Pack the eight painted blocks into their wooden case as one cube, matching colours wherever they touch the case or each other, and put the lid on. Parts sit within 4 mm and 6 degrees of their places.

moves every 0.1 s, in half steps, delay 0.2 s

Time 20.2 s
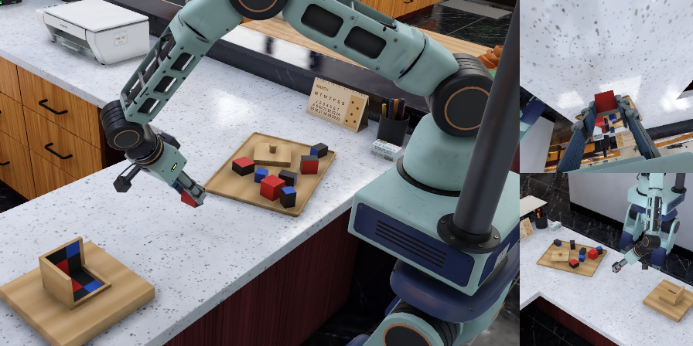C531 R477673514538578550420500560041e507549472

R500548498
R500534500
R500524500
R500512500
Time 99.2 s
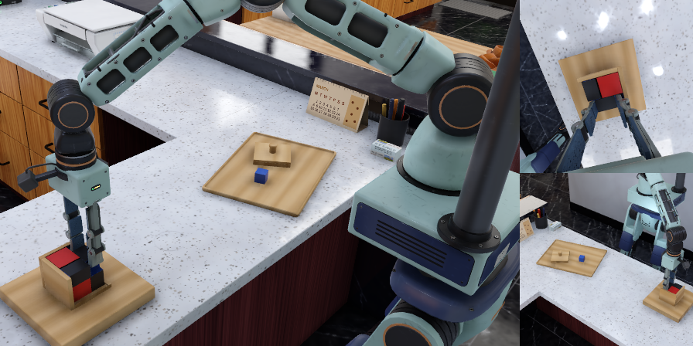C531 R437667456499600500424500565041e508550479

hold
hold
hold
hold
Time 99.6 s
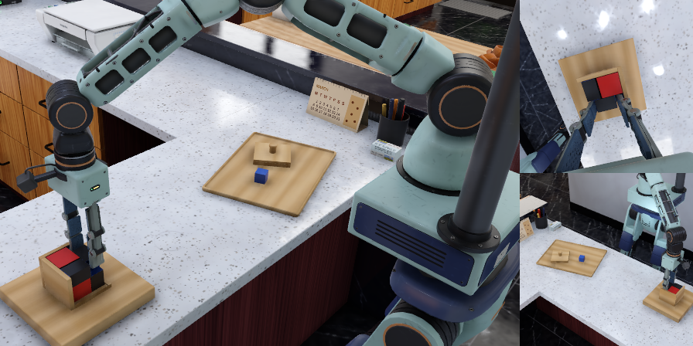C531 R437667456500600500424500565046e507551479

R504478502
R507458509
R523462530500502502500e524462528
R543482554500506500500
R558498574500512500500
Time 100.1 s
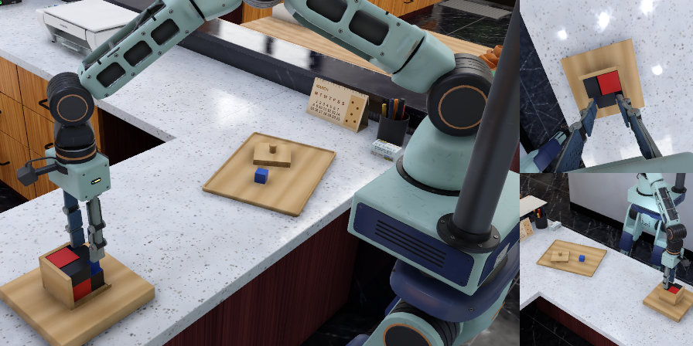C531 R438663457500600500424500564046e509547480

R565504582500520500500
R568508587500528500500
R568508587500532498500
R570508587500532498500
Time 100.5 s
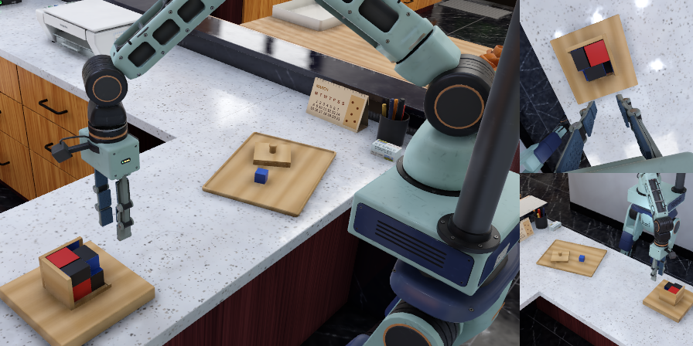C531 R449661471499600500430499571046e517538489

R570508589500532500500
R568510587500532500500
R569510585498532498500
R568508587500532498500
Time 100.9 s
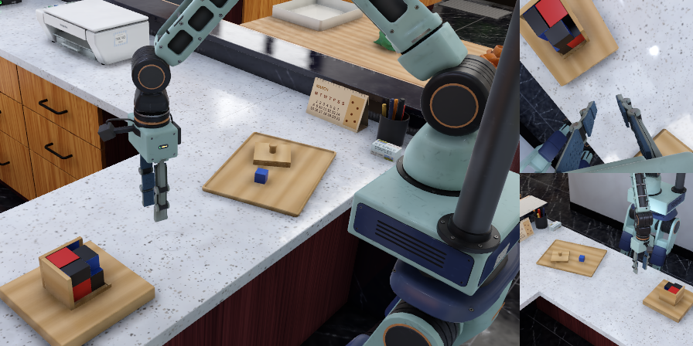C531 R464663490499600500449499586046e526530497

R568508587500532500500
R568508587500532500500
R569510585500530500500
R569510585500530498500
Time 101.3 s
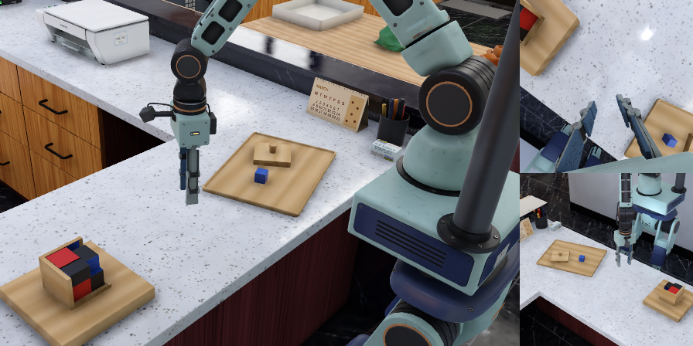C531 R479665510499600500472500596046e534526505

R568508587500532498500
R568508587500532500500
R568508587500532500500
R569508585500532500500
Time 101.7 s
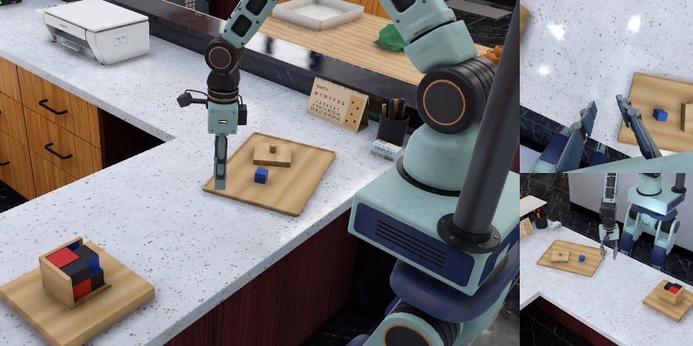C531 R494667528499600500495500600046e542525513

R568510587502530500500
R569510585502526500500
R567508580500520498500
R550506563500510498500
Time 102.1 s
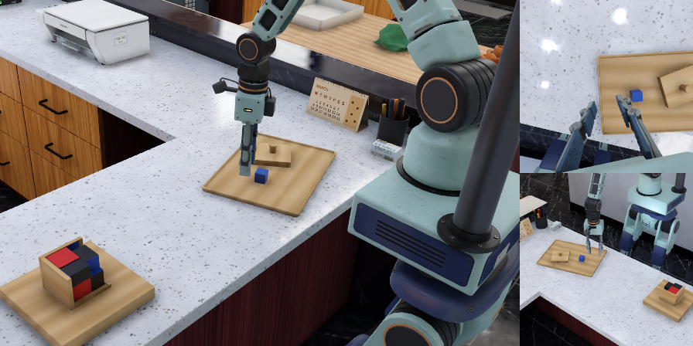C531 R509669547499600500519500598046e551526521

R534504543
R516502522502502500500
hold
R500500500
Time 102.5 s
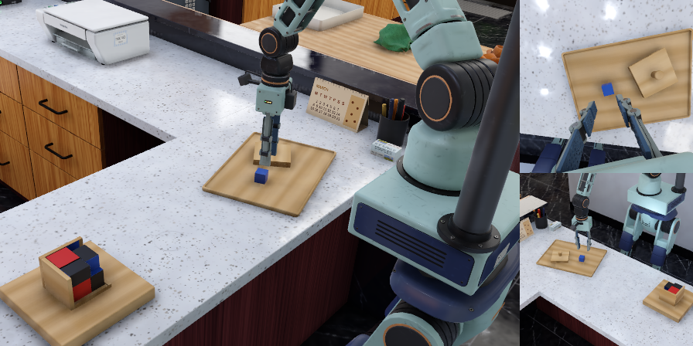C531 R521670562499600500529500596046e558529528

hold
R500504500500500500497
R500524500500500500497
R500544500
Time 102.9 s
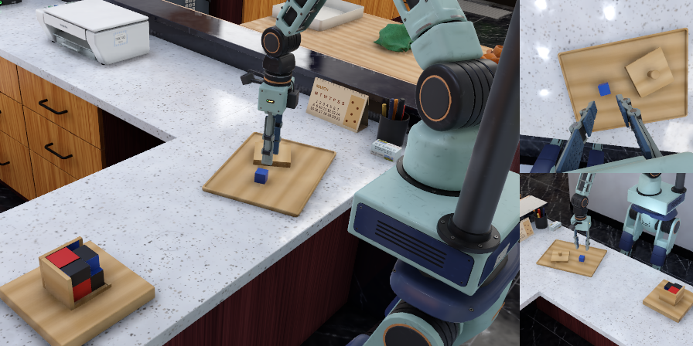C531 R521671563499600500529500596046e559529528

R500556500
R500554500500500500497
R500540500
R500526500
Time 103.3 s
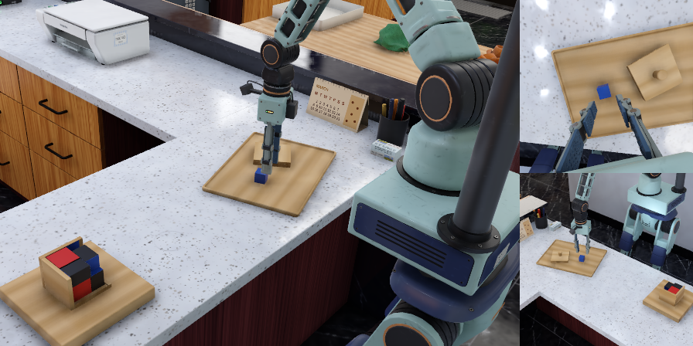C531 R521679563499600500529500596046e556534531

R500512500
hold
R500500500
hold
